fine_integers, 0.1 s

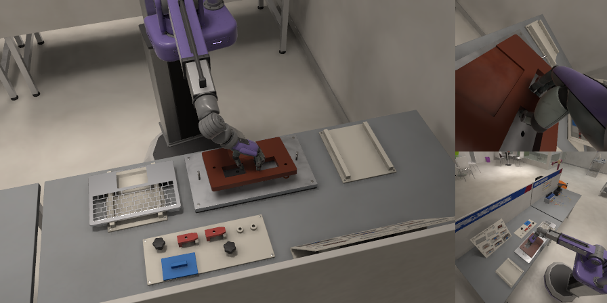R 679 28 66, 24 -3 -97, 12 99 0, 34, tips 16 25 122, 22 73 123, 4 74 123, -12 74 120, -27 69 108. Base. Camera 1574 -338 1283, -62 20 -76, 36 93 -4
67947,2827,6595,1732,28956,-268,3387,1593,2482,12159,2196,7339,12310,426,7398,12253,-1250,7364,11985,-2663,6896,10753,0,0,0

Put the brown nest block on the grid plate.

68273,2855,6716,1813,29142,-245,1904,1593,6083,10458,2050,4820,11662,383,6335,11940,-1188,6613,11824,-2690,6930,10756,3,-2,0
